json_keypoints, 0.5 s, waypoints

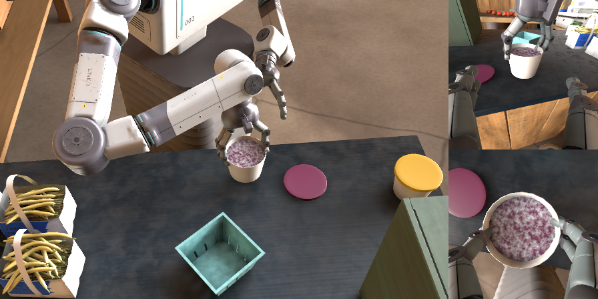R 395 -192 95, 25 -14 -96, -50 -87 0, 90, tips 0 -57 146, 12 50 147, -12 51 147. L 328 -60 110, 48 -85 -23, -87 -49 0, 126, tips 0 76 146, 12 -74 147, -12 -74 146. Camera 881 -786 1025, -44 47 -77, 75 66 -3
{"right": {"points": [364.6, -174.9, 209.8, 422.6, -144.4, 95.2, 367.6, -239.7, 94.9], "thumb": [0.0, -56.8, 145.7], "index": [11.5, 50.2, 146.9], "middle": [-11.5, 50.5, 146.9]}, "left": {"points": [270.5, 41.9, 137.0, 264.5, -95.9, 110.4, 391.6, -23.9, 109.7], "thumb": [0.0, 75.6, 145.6], "index": [11.5, -74.2, 146.8], "middle": [-11.5, -74.4, 146.4]}}

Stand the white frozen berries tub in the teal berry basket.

{"right": {"points": [400.3, -231.6, 284.2, 457.7, -216.0, 169.6, 398.1, -290.5, 169.3], "thumb": [0.0, -43.4, 146.4], "index": [11.5, 38.7, 146.3], "middle": [-11.5, 36.2, 146.7]}, "left": {"points": [270.1, 42.0, 137.1, 264.1, -95.8, 110.4, 391.2, -23.8, 109.7], "thumb": [0.0, 75.5, 145.6], "index": [11.5, -74.3, 146.4], "middle": [-11.5, -74.5, 146.1]}}
